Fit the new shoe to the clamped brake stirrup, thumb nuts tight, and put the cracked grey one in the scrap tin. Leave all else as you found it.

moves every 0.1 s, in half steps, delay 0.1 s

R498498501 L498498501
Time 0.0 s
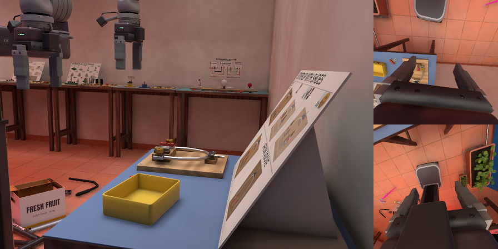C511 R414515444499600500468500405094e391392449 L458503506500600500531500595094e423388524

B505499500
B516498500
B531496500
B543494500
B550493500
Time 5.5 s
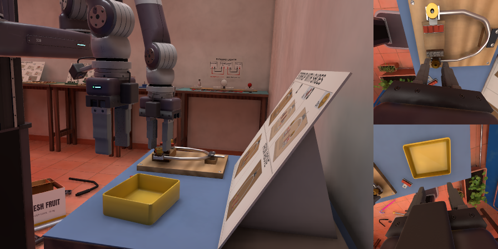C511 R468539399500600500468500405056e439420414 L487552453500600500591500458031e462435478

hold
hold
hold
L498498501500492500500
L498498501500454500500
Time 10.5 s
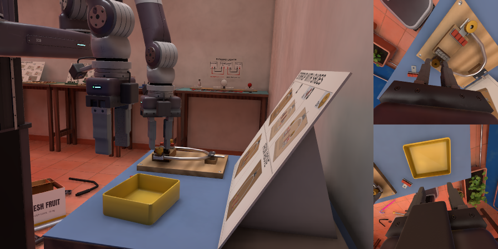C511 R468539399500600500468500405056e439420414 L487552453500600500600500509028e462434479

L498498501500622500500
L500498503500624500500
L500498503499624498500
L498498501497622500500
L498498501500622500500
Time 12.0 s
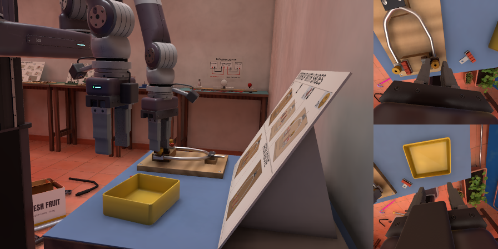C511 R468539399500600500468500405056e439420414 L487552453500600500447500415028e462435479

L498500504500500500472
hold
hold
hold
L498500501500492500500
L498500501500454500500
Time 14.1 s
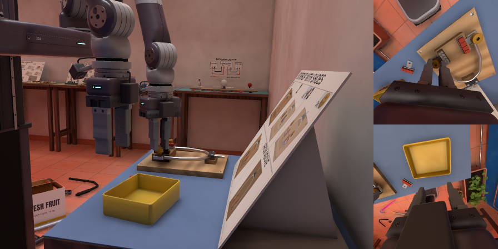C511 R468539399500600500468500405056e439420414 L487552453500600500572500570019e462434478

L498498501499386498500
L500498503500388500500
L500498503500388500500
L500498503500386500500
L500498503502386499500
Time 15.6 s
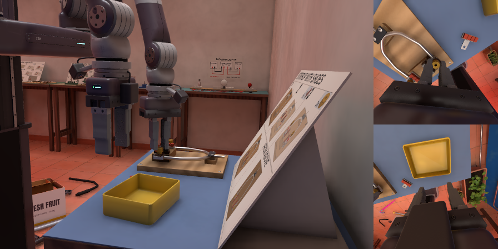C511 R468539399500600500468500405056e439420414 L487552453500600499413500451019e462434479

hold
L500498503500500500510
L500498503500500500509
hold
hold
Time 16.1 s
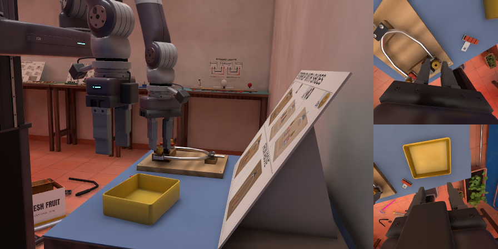C511 R468539399500600500468500405056e439420414 L487552453500600500414500450028e462434479

L497498503500508500500
L497498503500550500500
L497496503500596500500
L498494501500618500500
L498496501500620500500
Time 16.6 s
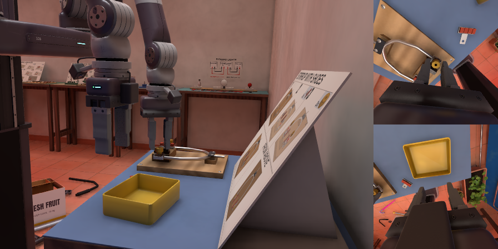C511 R468539399500600500468500405056e439420414 L487551454500600500400500494028e462434479

L498498501500622500500
L498498501498624501500
L500498503498622501500
L500498503500622500500
L500498503500622500500
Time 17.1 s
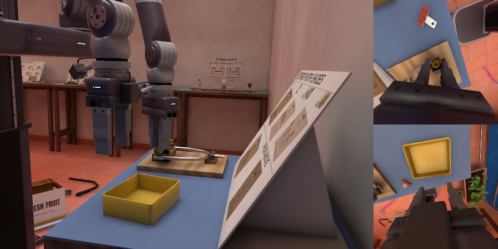C511 R468539399500600500468500405056e439420414 L487551453500600500450500587028e462434479

L498498501500622500500
L497498503500622500500
L497498503500622500500
L498498501498624501500
L500498503498624501500
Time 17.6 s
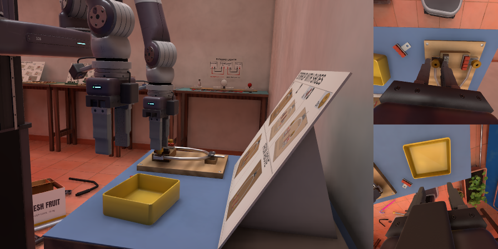C511 R468539399500600500468500405056e439420414 L487551453500600500556500583028e462434479

L500498503500622500500
L500498503500622500500
L498498501500622500500
L497498503500622500500
L497498503500624500500
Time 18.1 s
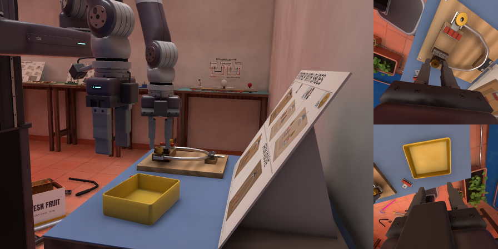C511 R468539399500600500468500405056e439420414 L487551453500600500599500487028e462434479

L498498501500622500500
L498498501498622501500
L500498503498622501500
L500500503499622498500
L500502503499622498500
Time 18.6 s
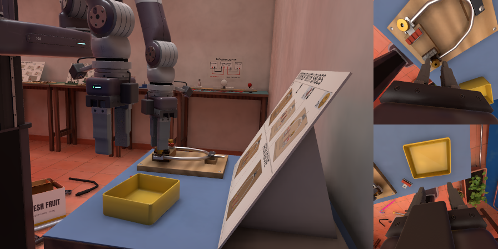C511 R468539399500600500468500405056e439420414 L487551453500600500532500405028e462434479

L497502503500624500500
L497500503498614501500
L498500501498572501500
L500498503500528500500
hold
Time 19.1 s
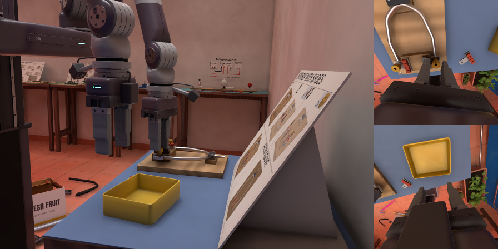C511 R468539399500600500468500405056e439420414 L487552453500600500447500415028e462435479

L498498501
L498498501499500498472
hold
hold
hold
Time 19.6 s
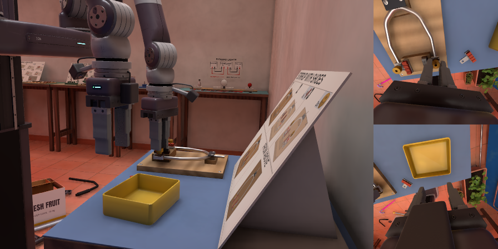C511 R468539399500600500468500405056e439420414 L487552453500600500446500416019e462435479

L498498501500492500500
L498498501500454500500
L498498501500412500500
L498498501500390500500
L498498501500386500500
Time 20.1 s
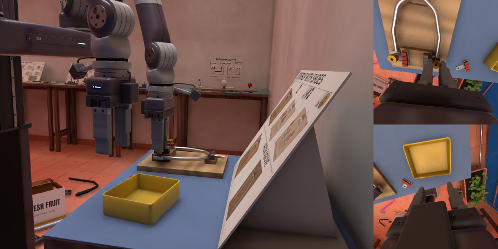C511 R468539399500600500468500405056e439420414 L487552453500600500497500400019e462435479

L498498501500386500500
L498498501500386500500
L498498501500386500500
L498498501500386500500
L498498501500386500500
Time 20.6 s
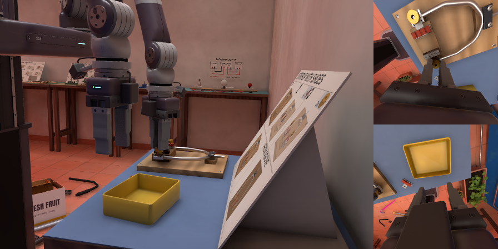C511 R468539399500600500468500405056e439420414 L487552453500600500584500446019e462435479

L498498501500386500500
L498498501500386500500
L498498501500386500500
L498498501500388500500
L498498501500386500500
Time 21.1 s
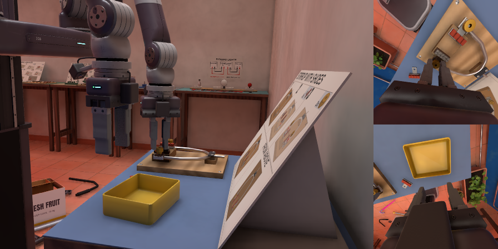C511 R468539399500600500468500405056e439420414 L487552453500600500589500545019e462435479

L498498501500386500500
L500498503500386500500
L500498503502386499500
L500498503502386499500
L500498503500386500500
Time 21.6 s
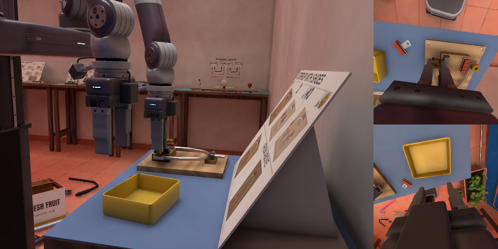C511 R468539398500600500468500405056e439420414 L487552453500600500507500600019e462435479

L500498503500386500500
L500498503500386500500
L500498503502386499500
L500498503502386499500
L500498503500386500500
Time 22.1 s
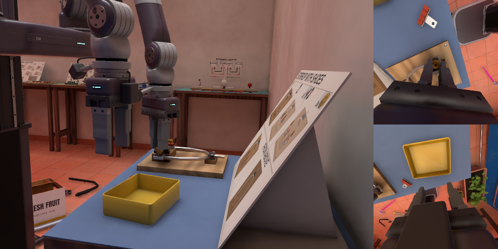C511 R468539398500600500468500405056e439420414 L487552453500600500418500557019e462435479

L500498503500386500500
L500498503500386500500
L500498503500386500500
L500498503500394500500
L500498503502432499500
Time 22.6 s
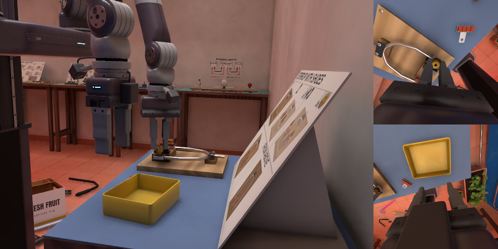C511 R468539399500600500468500405056e439420414 L487552453500600500408500460019e462435479

hold
L500498503500496500500
hold
hold
L500498503500500500510
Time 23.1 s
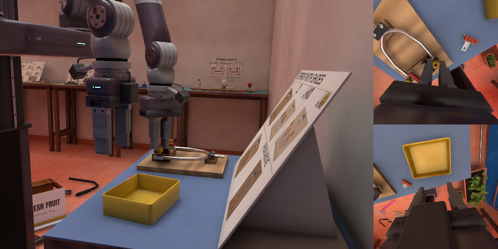C511 R468539399500600500468500405056e439420414 L487552453500600500414500449019e462435479

L500498503500500500509
hold
L497498503
L497498503499510498500
L497496503499550498500
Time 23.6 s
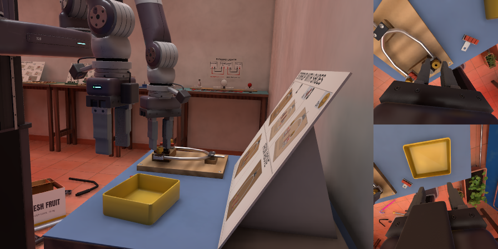C511 R468539399500600500468500405056e439420414 L487552453500600500413500452028e462435479

L498496501500594500500
L498496501500618500500
L498496501500622500500
L498496501498624501500
L500498503498622501500
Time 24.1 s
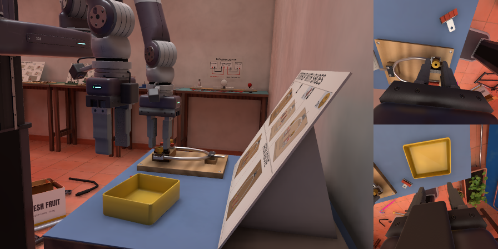C511 R468539399500600500468500405056e439420414 L487551453500600500412500547028e461434479

L500498503500622500500
L498498504500624500500
L497498503500624500500
L498500501500622500500
L498498501500622500500
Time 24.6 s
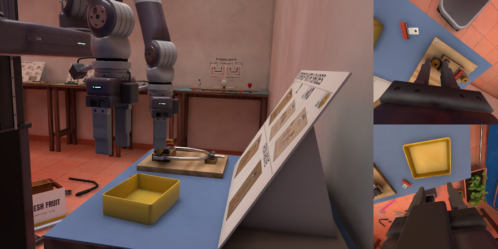C511 R468539399500600500468500405056e439420414 L487551453500600500503500600028e461434479

L498498501498622501500
L498498504498622501500
L500500503500622500500
L500498503500624500500
L498498501500624500500
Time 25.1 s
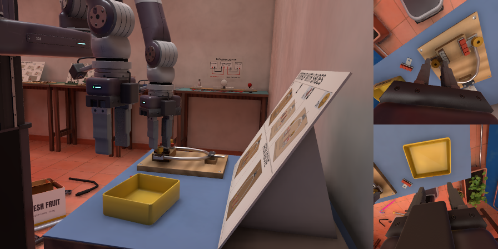C511 R468539399500600500468500405056e439420414 L487551453500600500591500541028e462434479

L497498503500622500500
L497500503500622500500
L498498501500622500500
L498498501499622498500
L500498503497622500500
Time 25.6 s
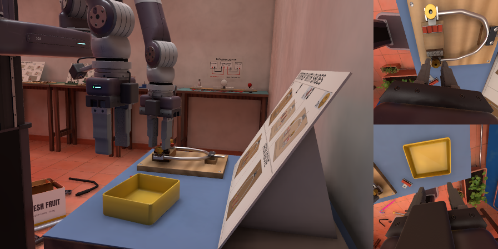C511 R468539399500600500468500405056e439420414 L487551453500600500577500436028e461434479

L498500504500622500500
L500500503500622500500
L498500501500624500500
L498500501500624500500
L497502503498614501500
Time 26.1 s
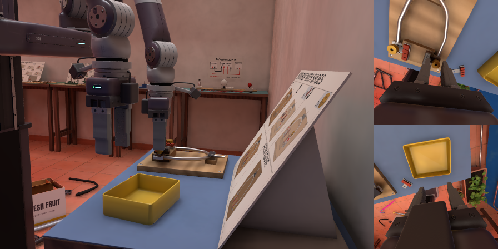C511 R468539399500600500468500405056e439420414 L487552453500600500476500403028e461435479

L498500501498572501500
L500500503499528498500
hold
hold
L498496501500498500472
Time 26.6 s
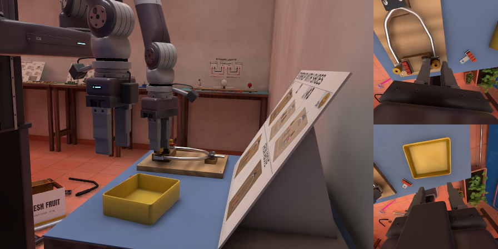C511 R468539399500600500468500405056e439420414 L487552454500600500446500416028e461435479

hold
L498498501
hold
L498498501500492500500
L498498501500454500500
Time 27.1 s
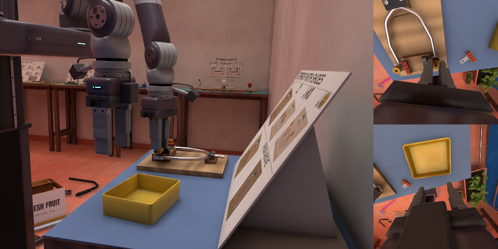C511 R468539399500600500468500405056e439420414 L487552453500600500448500414018e461435479

L498498501500412500500
L498498501500392500500
L498498501500388500500
L498498501500386500500
L498498501500384500500
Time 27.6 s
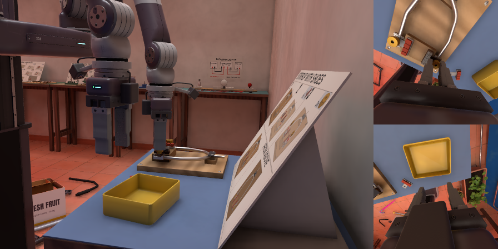C511 R468539399500600500468500405056e439420414 L487552453500600500537500407018e461435479

L498498501500386500500
L498498501500386500500
L498498501500386500500
L498498501500386500500
L498498501500386500500
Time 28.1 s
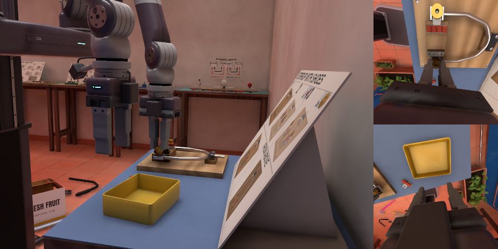C511 R468539399500600500468500405056e439420414 L487552453500600499599500485018e461435479

L498498501500388500500
L498498501501386502500
L498498501501386502500
L498498501500386500500
L500498503500386500500
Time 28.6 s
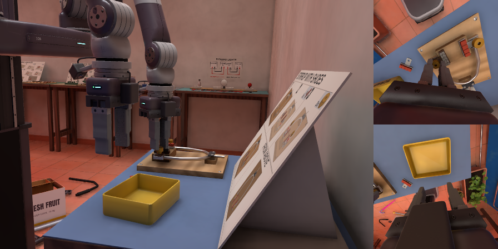C511 R468539399500600500468500405056e439420414 L487552453500600500564500577018e461435479

L500498503500386500500
L500498503502386499500
L500498503502386499500
L500498503502386499500
L500498503502386499500
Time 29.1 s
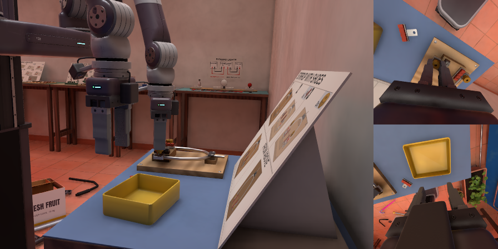C511 R468539399500600500468500405056e439420414 L487552453500600500466500594018e461435479

L500498503502386499500
L500498503500386500500
L500498503500386500500
L500498503502386499500
L500498503502386499500
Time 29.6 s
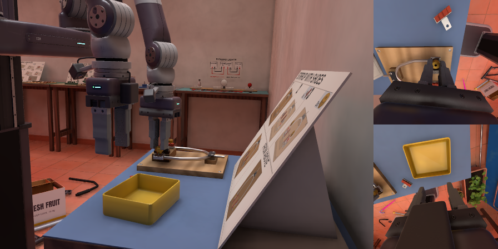C511 R468539399500600500468500405056e439420414 L487552453500600500402500519018e461435479

L500498503502386499500
L500498503500394500500
L500498503500432500500
hold
L500498503502496499500
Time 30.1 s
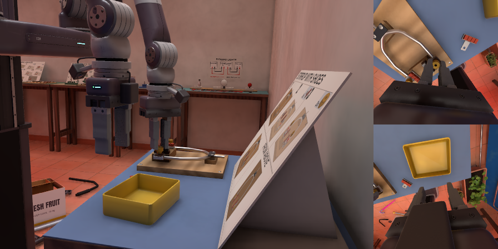C511 R468539399500600500468500405056e439420414 L487552453500600500414500450018e462435479

hold
hold
L500498503500500500510
hold
hold
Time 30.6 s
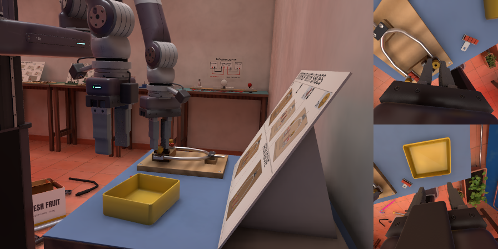C511 R468539399500600500468500405056e439420414 L487552453500600500414500449028e462435479

L497498503
L497498503499510498500
L498496501499550498500
L498494501500594500500
L498494501500618500500
